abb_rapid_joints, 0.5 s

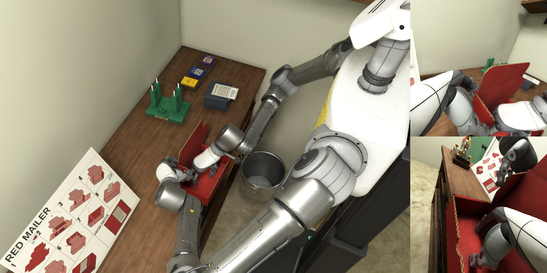R joints 32 26 -82 103 8 -51 48, 450 51 839, 1 1 -100, 65 76 1, 52, tips 13 17 134, 25 84 136, 7 85 136, -11 43 72. L joints 31 61 -74 113 22 -11 89, 508 121 966, -19 -69 -70, -96 27 0, 64, tips 11 -4 133, 25 -85 135, 7 -83 135, -11 -44 71. Torso joints 902. Base. Camera 155 700 2014, 26 -56 -79, -90 -44 2
T_ROB_R: MoveAbsJ [32.1,26.5,-82.2,103.0,7.5,-51.4,47.5], vmax, fine, tool0;
T_ROB_R: g_MoveTo 51.6;
T_ROB_R: Set_thumb [13.0,16.7,133.9];
T_ROB_R: Set_index [25.3,84.3,135.9];
T_ROB_R: Set_middle [6.7,84.7,135.6];
T_ROB_R: Set_ring [-10.8,43.2,71.6];
T_ROB_L: MoveAbsJ [31.1,60.6,-73.9,113.3,22.0,-11.4,89.2], vmax, fine, tool0;
T_ROB_L: g_MoveTo 64.0;
T_ROB_L: Set_thumb [11.0,-4.0,133.5];
T_ROB_L: Set_index [25.4,-85.2,135.0];
T_ROB_L: Set_middle [6.6,-83.1,135.4];
T_ROB_L: Set_ring [-10.6,-43.7,71.1];
Set_torso [901.9];
Set_base [0.0,0.0,0.0];

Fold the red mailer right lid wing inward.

T_ROB_R: MoveAbsJ [31.8,26.2,-82.4,101.6,7.4,-50.6,47.4], vmax, fine, tool0;
T_ROB_R: g_MoveTo 49.9;
T_ROB_R: Set_thumb [14.0,20.7,134.9];
T_ROB_R: Set_index [25.6,85.5,134.8];
T_ROB_R: Set_middle [5.9,87.9,137.3];
T_ROB_R: Set_ring [-10.8,43.2,71.7];
T_ROB_L: MoveAbsJ [30.7,67.4,-73.9,112.0,23.6,-2.7,86.7], vmax, fine, tool0;
T_ROB_L: g_MoveTo 55.4;
T_ROB_L: Set_thumb [11.7,-11.6,134.5];
T_ROB_L: Set_index [25.3,-84.5,135.3];
T_ROB_L: Set_middle [6.6,-83.5,135.4];
T_ROB_L: Set_ring [-10.5,-43.9,70.5];
Set_torso [901.1];
